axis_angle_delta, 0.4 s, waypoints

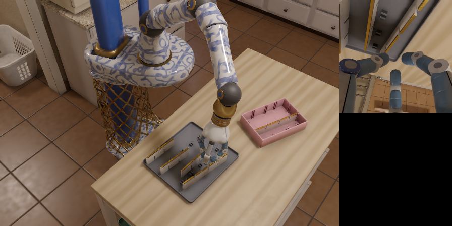R 471 -437 112, -9 -37 -93, 88 -46 10, 22, tips 0 -19 146, 17 9 147, -16 10 146. Base. Camera 641 -1093 1085, -29 61 -74, 91 40 -2

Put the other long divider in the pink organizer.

position: -0.9 -1.6 -0.7; rotation: -0.26 0.92 -0.28 7.9; gripper: 2.2; thumb: 0.0 0.0 0.0; index: 0.0 0.0 0.0; middle: 0.0 0.0 0.0
base: 0.0 0.0 0.0
